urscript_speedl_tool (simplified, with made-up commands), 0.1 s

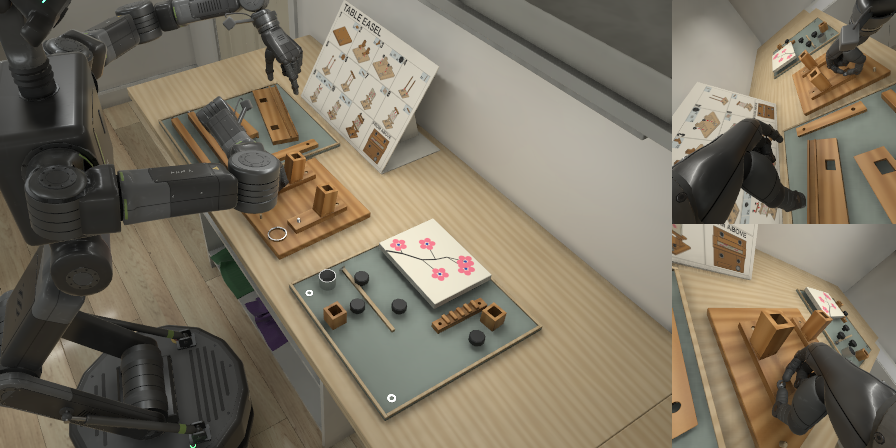R -165 989 1124, 0 100 0, 93 0 -37, 4, tips 18 33 106, 18 58 108, 6 44 67, -10 42 60, -22 41 54. L -141 874 1420, 0 100 0, -72 0 69, 56, tips 15 2 124, 15 -95 125, 6 -44 74, -10 -40 66, -22 -39 60. Base. Camera 1887, 0 70 71, 100 0 0

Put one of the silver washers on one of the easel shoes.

right: speedl(in_tool([0.000, 0.000, 0.000, 0.00, 0.00, 0.00]), a=5)
right: rq_move(234)
right: set_thumb([0.000, -0.009, -0.001])
right: set_index([-0.005, 0.013, -0.001])
right: set_middle([0.000, 0.000, 0.000])
right: set_ring([0.000, 0.000, 0.000])
right: set_little([0.000, 0.000, 0.000])
left: speedl(in_tool([0.000, 0.000, 0.000, 0.00, 0.00, 0.00]), a=5)
left: rq_move(106)
left: set_thumb([0.000, 0.000, 0.000])
left: set_index([0.000, 0.000, 0.000])
left: set_middle([0.000, 0.000, 0.000])
left: set_ring([0.000, 0.000, 0.000])
left: set_little([0.000, 0.000, 0.000])
set_base([0.000, 0.000, 0.00])
